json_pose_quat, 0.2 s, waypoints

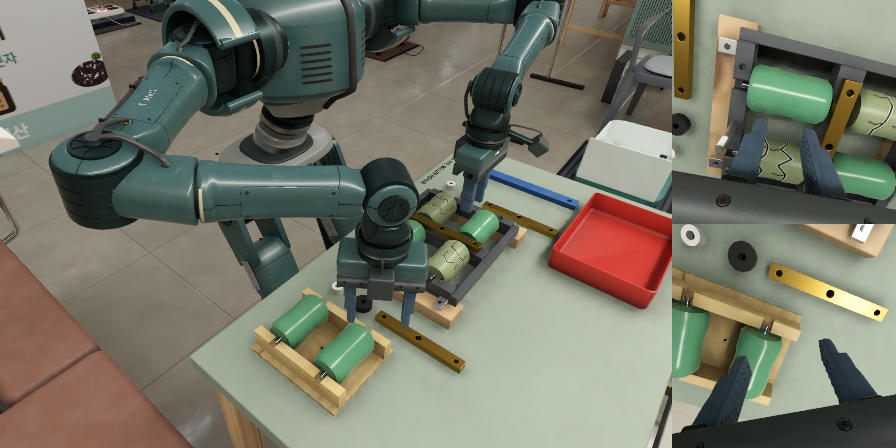R 434 -273 97, 0 0 -100, 82 57 0, 64. L 406 49 105, 0 0 -100, 1 -100 0, 32. Base. Camera 672 -632 600, -52 59 -62, 75 66 -1
{"right": {"position": [0.434, -0.273, 0.097], "rotation": [0.000, 0.465, 0.885, 0.002], "gripper": 0.064}, "left": {"position": [0.406, 0.049, 0.105], "rotation": [0.001, -1.000, -0.004, -0.002], "gripper": 0.032}, "base": [0.000, 0.000, 0.000]}

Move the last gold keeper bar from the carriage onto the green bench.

{"right": {"position": [0.419, -0.301, 0.093], "rotation": [0.001, 0.619, 0.786, 0.001]}, "left": {"position": [0.390, 0.009, 0.100], "rotation": [0.000, -1.000, -0.004, -0.001]}, "base": [-0.001, 0.000, 0.000]}
